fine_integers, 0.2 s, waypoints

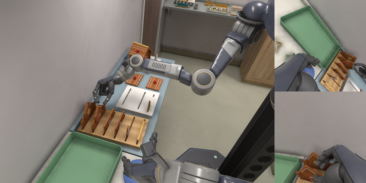R 682 23 112, 13 76 -64, 98 -17 0, 19, tips 15 30 124, 24 64 125, 7 64 125, -10 40 66, -22 39 60. L 490 315 225, 13 -92 -37, -66 -36 66, 96, tips 15 12 123, 21 -106 124, 4 -106 125, -13 -107 122, -28 -104 102. Base. Camera 492 633 722, 4 -75 -66, -99 -10 5
68171,2307,11177,-18657,-15664,-8771,1868,1528,2987,12429,2393,6353,12515,651,6357,12535,-974,3993,6588,-2156,3873,5971,49016,31529,22507,18985,-6233,6019,9600,1503,1199,12308,2111,-10568,12423,398,-10622,12529,-1255,-10687,12155,-2815,-10438,10221,0,0,0

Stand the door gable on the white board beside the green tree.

68197,2453,10993,-18662,-15650,-8774,1902,1542,2975,12430,2391,6337,12514,649,6415,12469,-978,3988,6557,-2114,3882,5912,49040,31511,22502,18987,-6231,6013,9600,1502,1199,12309,2112,-10568,12423,398,-10622,12529,-1256,-10687,12156,-2815,-10438,10221,2,-2,-1
